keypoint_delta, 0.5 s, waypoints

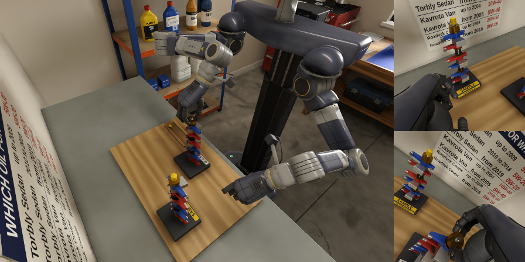R -12 516 563, 0 100 0, -84 0 -55, 24, tips 15 26 124, 24 65 125, 6 65 125, -10 43 56, -22 41 51. L 133 621 355, -21 88 42, 89 0 45, 23, tips 16 -20 106, 17 -73 107, 6 -44 74, -10 -41 66, -21 -39 60. Base. Camera 808, 1 72 70, 100 -1 0

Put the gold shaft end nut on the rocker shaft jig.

R500502499492500515508500485t500497500i500503500m500503500r500500500l501500500 L500500500504500501496500497t500500501i500500500m500500500r500500500l500500500 B500500500
